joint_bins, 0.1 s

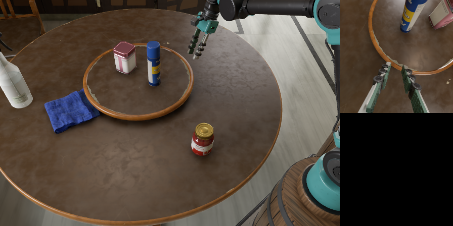R joints 98 33 115 20 89 -87, 194 -748 145, 34 -6 -94, -20 -98 0, 31. Camera 923 -50 913, -43 -49 -76, -77 64 2

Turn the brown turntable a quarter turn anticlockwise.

129 127 127 128 128 127 141
